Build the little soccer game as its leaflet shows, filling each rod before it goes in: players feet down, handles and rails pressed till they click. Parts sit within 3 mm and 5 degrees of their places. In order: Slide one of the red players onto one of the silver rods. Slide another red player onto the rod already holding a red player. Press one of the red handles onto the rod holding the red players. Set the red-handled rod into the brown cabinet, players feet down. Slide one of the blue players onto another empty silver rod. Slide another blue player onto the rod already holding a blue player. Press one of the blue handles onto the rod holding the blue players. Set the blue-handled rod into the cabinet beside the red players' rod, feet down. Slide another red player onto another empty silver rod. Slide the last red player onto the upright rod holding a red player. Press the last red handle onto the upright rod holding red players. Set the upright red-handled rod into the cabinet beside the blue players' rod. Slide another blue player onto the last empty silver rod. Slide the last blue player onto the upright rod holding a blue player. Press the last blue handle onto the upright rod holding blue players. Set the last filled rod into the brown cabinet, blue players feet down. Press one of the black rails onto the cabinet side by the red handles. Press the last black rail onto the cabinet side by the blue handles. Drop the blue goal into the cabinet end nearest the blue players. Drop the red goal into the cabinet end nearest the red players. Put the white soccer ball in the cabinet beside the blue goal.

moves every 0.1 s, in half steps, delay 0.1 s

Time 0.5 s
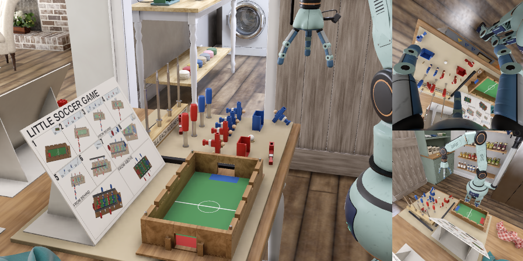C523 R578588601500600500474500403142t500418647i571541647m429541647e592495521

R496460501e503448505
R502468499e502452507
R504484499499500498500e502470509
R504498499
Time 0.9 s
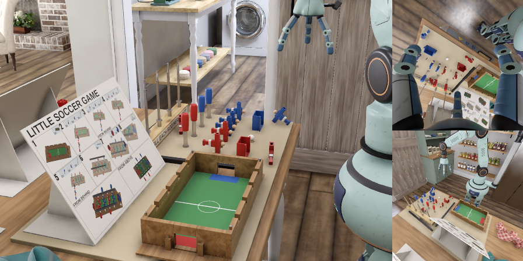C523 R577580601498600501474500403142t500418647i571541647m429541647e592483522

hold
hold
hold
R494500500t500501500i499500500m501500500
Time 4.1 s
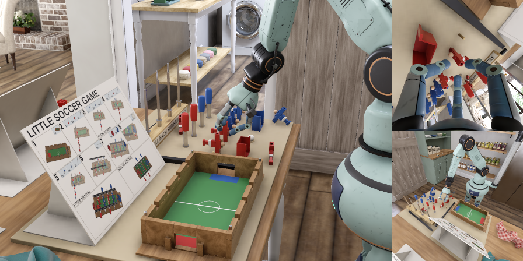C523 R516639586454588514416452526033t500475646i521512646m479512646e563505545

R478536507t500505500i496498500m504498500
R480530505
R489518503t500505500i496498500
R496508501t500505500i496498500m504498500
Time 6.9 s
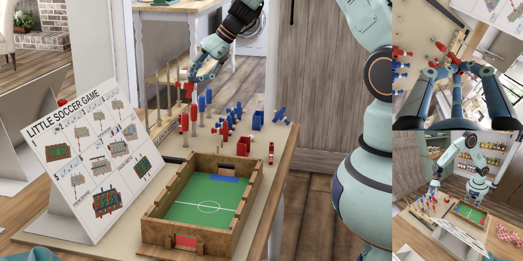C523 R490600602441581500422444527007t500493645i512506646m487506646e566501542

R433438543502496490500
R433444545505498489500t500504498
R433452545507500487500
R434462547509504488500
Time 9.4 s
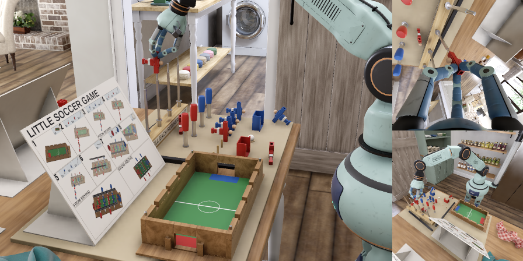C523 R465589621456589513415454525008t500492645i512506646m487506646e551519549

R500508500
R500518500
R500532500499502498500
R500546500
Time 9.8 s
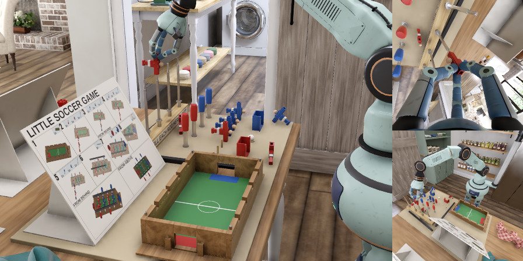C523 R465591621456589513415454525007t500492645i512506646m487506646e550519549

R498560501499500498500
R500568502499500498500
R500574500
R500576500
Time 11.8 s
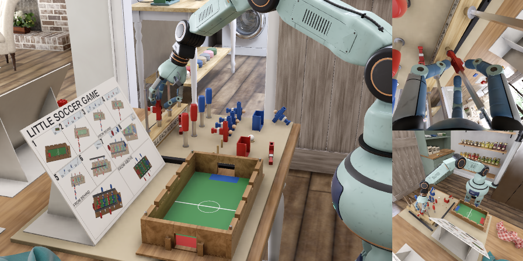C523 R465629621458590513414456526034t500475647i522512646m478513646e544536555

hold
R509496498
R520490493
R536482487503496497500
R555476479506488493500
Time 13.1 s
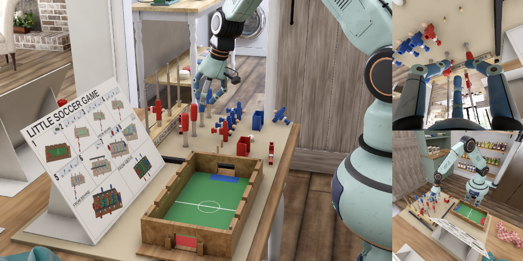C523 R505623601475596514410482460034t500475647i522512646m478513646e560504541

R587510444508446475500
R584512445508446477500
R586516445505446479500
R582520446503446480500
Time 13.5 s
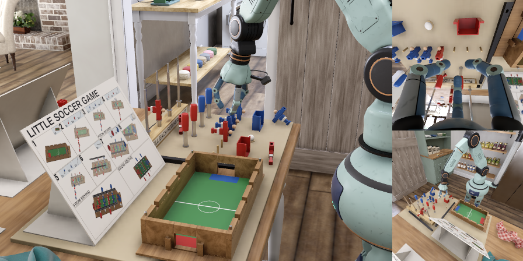C523 R525626589485598513432499427034t500475647i522512646m478513646e566497536

R579526448501446480500
R581530448499446479500
R576532453497448481500
R569534458494452482500
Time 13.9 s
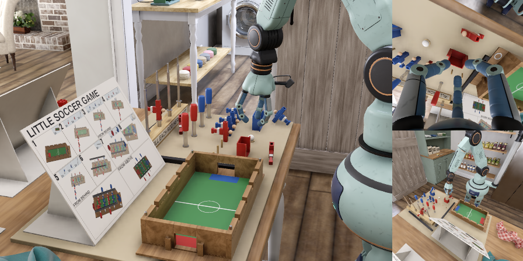C523 R540631579494599510462506408034t500475647i522512646m478513646e568495534

R552530468495464486500
R532520479496478493500
R515510491499490496500
R505504497
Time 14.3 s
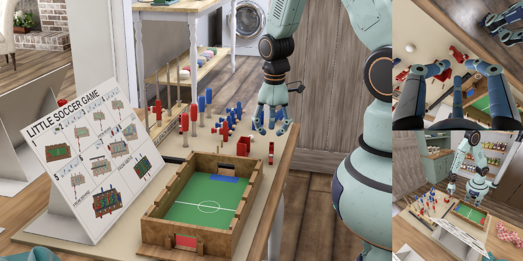C523 R550637573500600506485506401034t500475647i522512646m478513646e569496536

hold
R500500500498500500500
hold
hold
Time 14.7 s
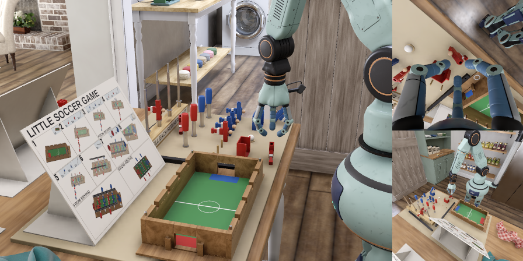C523 R550637573501600506486506401034t500475647i522512646m478513646e569496536

R500510500
R500524502t500505500i496498500m504498500
R501536502502502500500
R501542502t500505500i496498500m504498500
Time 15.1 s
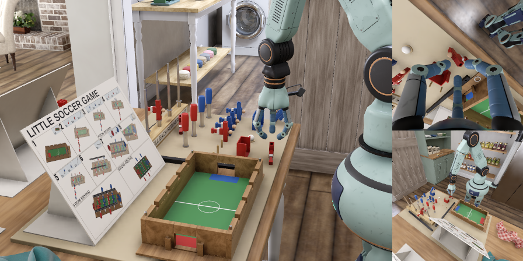C523 R550640573501600506485506401030t500477647i520512646m480512647e568497538

R500536502t500505500i496498500m504497500
R500524502t500505500i496498500m504497500
R500510500t500505500i496498500m504497500
Rt500505500i496497500m504498500
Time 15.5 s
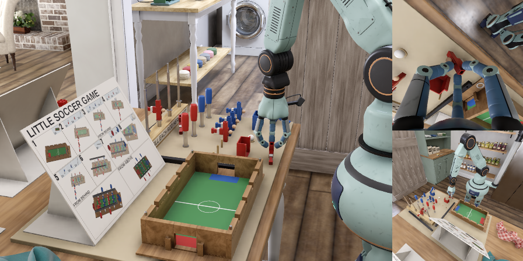C523 R550647573501600506485506401019t500484647i515509646m484509647e564502543

R500500500t500505500i496497500m504498500
Rt500505500i500499500m502499500
Rt500505500i500501500m500500499
Rt500505500
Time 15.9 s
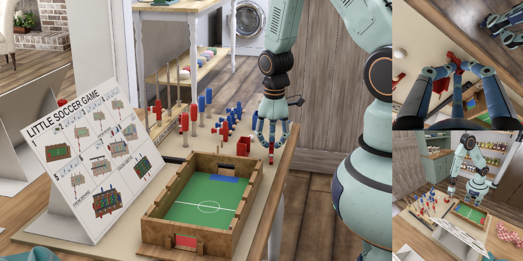C523 R550647573501600506485506401012t500490647i515508647m486508647e564503543

Rt500502499i495497498m505498498
Rt500504497i491495496m509495497
Rt500507495i487492493m513493494
R500492500t500508495i488494494
R500480500
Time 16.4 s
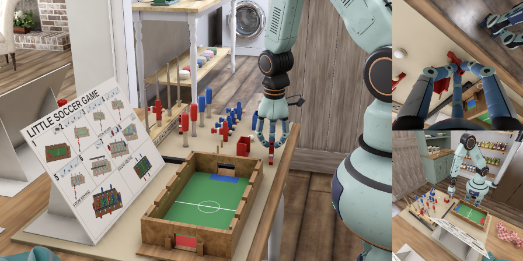C523 R550647573501600506485506401008t500492646i513506647m488506646e564503543

R498462501500502500500t500506497
R493444504500508502500
R476430514503520505500i488495494
R457422524504534509500
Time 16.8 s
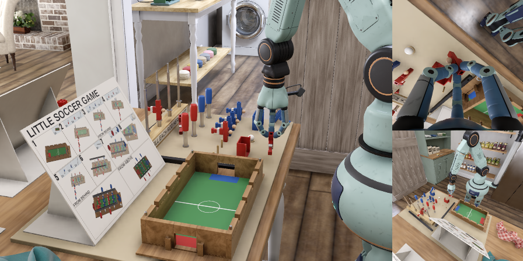C523 R548635575499600507477507403008t500492645i513506647m488506646e569495536

R440422532505544514500
R428422541504550516500
R420426546500552516500
R418432547498552518500
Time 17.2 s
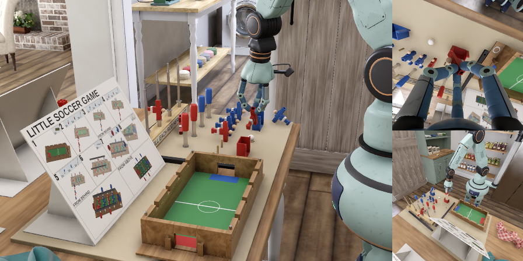C523 R535620582493599511448506415008t500492645i513506646m488506646e572491529

R415436549498552518500
R411438552495552519500
R408442553493550521500
R408446553491550518500t500505498m512495494
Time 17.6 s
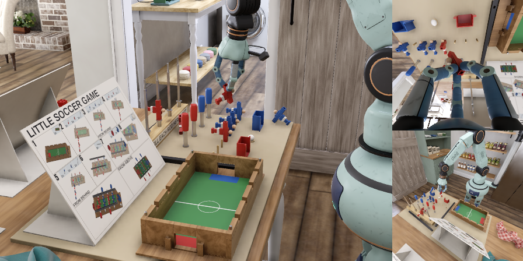C523 R514604594483598512417492445008t500492645i513506646m488506646e569493530

R406448553489550520500
R404450554489550520500
R406456555489548520500
R405458556486546521500
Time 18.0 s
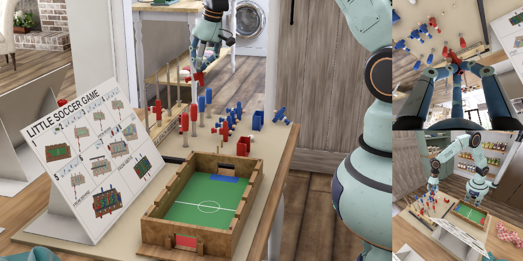C523 R495594604476596512405479476008t500492646i513506647m488505646e564498535

R406462555486544521500
R406468555486542521500
R411476550486538521500
R425482543489532518500
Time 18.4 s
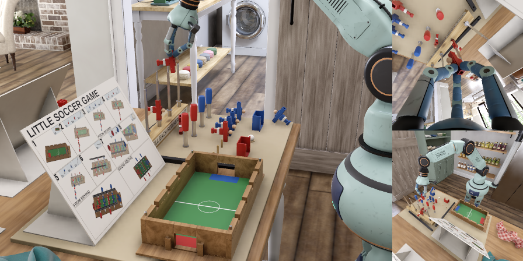C523 R473586616464593510408463514008t500492646i513506647m488505646e553514546

R444488533492524515500
R466494520495514511500
R485498511
R495498505501502502500
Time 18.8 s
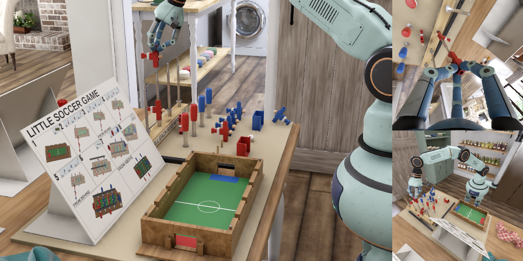C523 R464584621459591511413458527008t500492646i513506647m488505646e549522550

hold
Rt500504498i487496494m513495493
R502502499
R504504499502498500500
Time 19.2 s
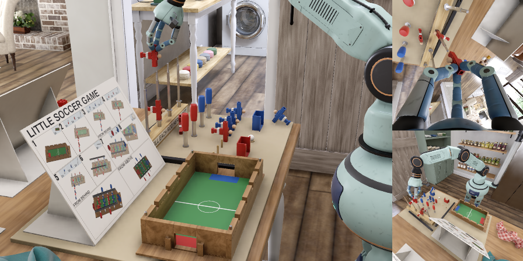C523 R464584621459590512414457527008t500492646i513506647m488505646e549522550

R508506500502498499500
R506506500502500499500
R502508500
R500510500
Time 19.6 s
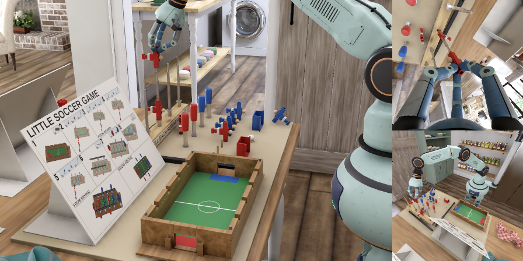C523 R465585621459590513413457525008t500492646i513506647m488505646e550521550

R500512500
R500514500
R500518500
R500512500
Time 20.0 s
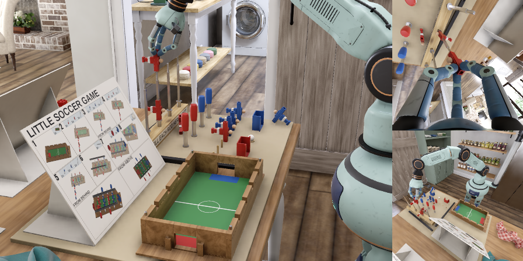C523 R465589621459590513413457526008t500492646i513506647m488505646e549521550

hold
hold
R500508500
R500518500500498500500
R500534500
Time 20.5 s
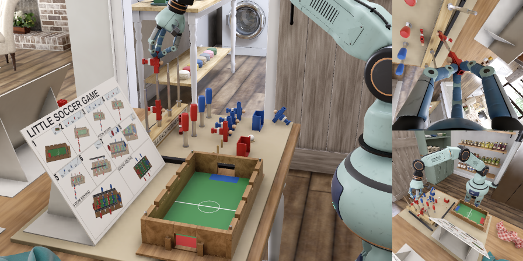C523 R465590621459590513413457525008t500492646i513506647m488505646e549521550

R500550500500498500500
R500564498500498500500
R500568500
R500562500
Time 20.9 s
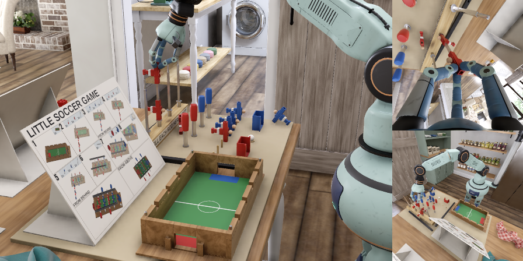C523 R465600621459591512413458524008t500492646i513506647m488505646e548524551

R500552500
R500534498
R500520498t500503498i490497495m511496494
R500508500t500501499i497499498m504499498
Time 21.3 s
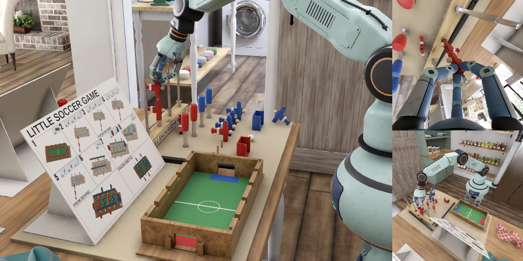C523 R465611621459590512413457524008t500492646i513506647m488505646e547528552

Rt500499500i501501500m499501500
Rt500497500i503502500m497502500
Rt500495500i504502500m496502500
Rt500484501i511507500m489507500
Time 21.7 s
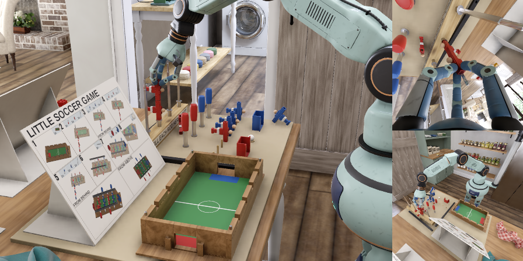C523 R465612621459590512413457524013t500490646i515508647m486507646e547528552

Rt500486501i507505500m492506500
Ri504503500m495504500
hold
Ri499500500
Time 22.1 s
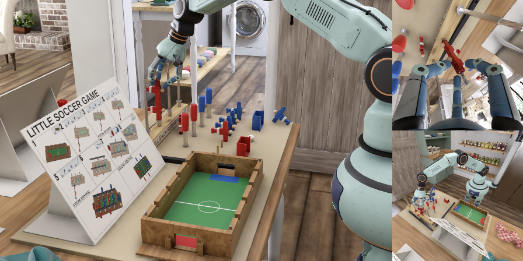C523 R465612621459590512413457524034t500476647i523513647m478512646e547528552

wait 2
R509496498
R518490494
R533482486
R547480479
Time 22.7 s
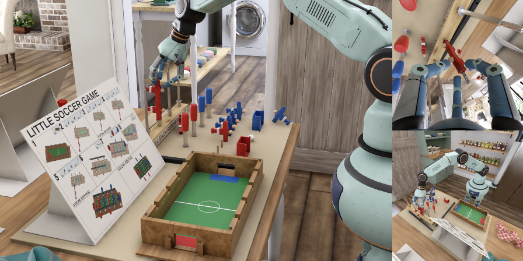C523 R467611620459590512413457524034t500475647i522513647m478512646e548526552

R554484466
R554490456
R543496461
R528500472
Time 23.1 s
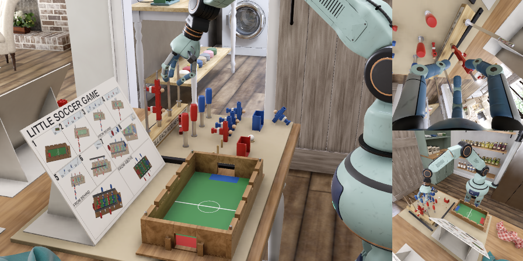C523 R477608614459590512413457524034t500475647i522513647m478512646e554513546

R512502486
hold
hold
hold
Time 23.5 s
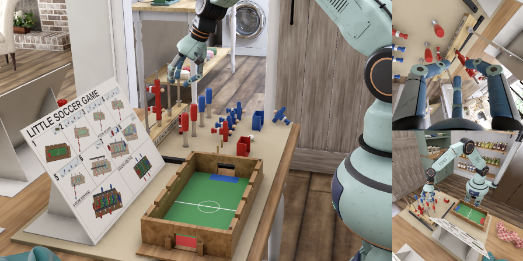C523 R481608610459590512413457524034t500475647i522513647m478512646e556509544

B500497500
B501492500
B502486500
R501502504 B503481500
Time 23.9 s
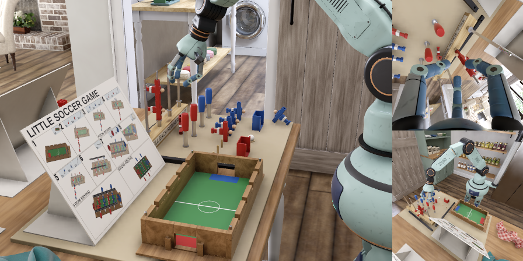C523 R481608612459590512413457524034t500475647i522513647m478512646e556509547

B503476500
B503472500
B504469501
B504465501
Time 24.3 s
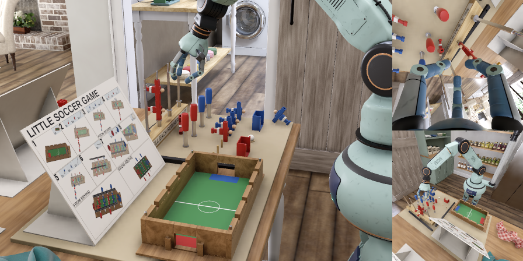C523 R483608623459590512413457524034t500475647i522513647m478512646e558509559

B504464500
B505464500
B505465500
B504466500
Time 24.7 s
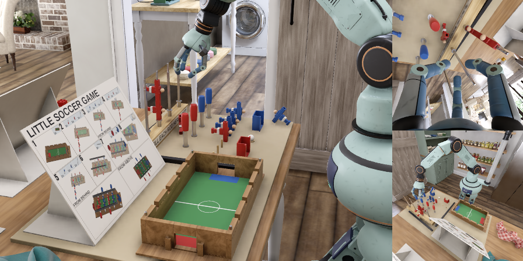C523 R485608637459590512413457524034t500475647i522513647m478512646e560509571

B504468500
B504471501
B503475501
B502480500
